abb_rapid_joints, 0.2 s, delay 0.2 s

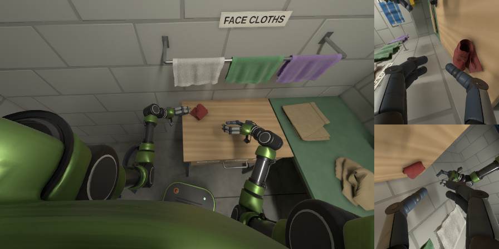R joints 10 -6 117 35 -67 -130, 517 -113 978, 23 87 -43, -84 40 37, 36, tips 0 -27 146, 12 26 147, -12 26 146. L joints 14 4 93 40 -75 -90, 592 137 925, 44 -89 -13, 22 25 -94, 35, tips 0 27 145, 12 -26 147, -12 -26 146. Torso joints 648. Base. Head 14 60. Camera 98 16 1637, 48 12 -87, 24 -97 0
T_ROB_R: MoveAbsJ [10.2,-6.3,117.4,34.8,-67.3,-130.2], vmax, fine, tool0;
T_ROB_R: g_MoveTo 35.9;
T_ROB_R: Set_thumb [0.0,-27.3,145.7];
T_ROB_R: Set_index [11.5,25.9,146.8];
T_ROB_R: Set_middle [-11.5,25.5,146.4];
T_ROB_L: MoveAbsJ [13.8,3.9,92.9,40.0,-75.0,-89.8], vmax, fine, tool0;
T_ROB_L: g_MoveTo 35.5;
T_ROB_L: Set_thumb [0.0,26.6,145.1];
T_ROB_L: Set_index [11.5,-25.6,146.7];
T_ROB_L: Set_middle [-11.5,-26.2,146.3];
Set_torso [648.4];
Set_base [0.0,0.0,0.0];
Set_head [13.9,60.0];

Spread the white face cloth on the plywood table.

T_ROB_R: MoveAbsJ [11.2,-9.5,116.2,44.4,-60.6,-121.2], vmax, fine, tool0;
T_ROB_R: Set_thumb [0.0,-26.7,145.0];
T_ROB_R: Set_index [11.5,25.9,146.1];
T_ROB_R: Set_middle [-11.5,25.8,146.5];
T_ROB_L: MoveAbsJ [14.2,-3.5,99.8,46.6,-67.2,-89.0], vmax, fine, tool0;
T_ROB_L: g_MoveTo 35.3;
T_ROB_L: Set_thumb [0.0,26.7,145.1];
T_ROB_L: Set_index [11.5,-25.6,146.6];
T_ROB_L: Set_middle [-11.5,-26.3,146.2];
Set_base [0.1,0.0,0.0];
